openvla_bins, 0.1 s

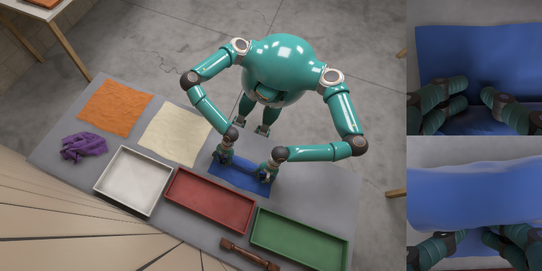R 94 140 1133, -13 62 78, 91 38 -15, 13, tips 0 -15 145, 12 14 147, -12 15 147. L 300 224 1098, -13 61 78, -91 -39 15, 12, tips 0 15 145, 12 -15 147, -12 -14 146. Base. Camera 1116, 2 -42 -91

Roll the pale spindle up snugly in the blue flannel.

128 129 129 128 128 128 26 128 128 128 128 128 128 128 128 128 128 129 129 128 128 128 26 128 128 128 128 128 128 128 128 128 128 128 128
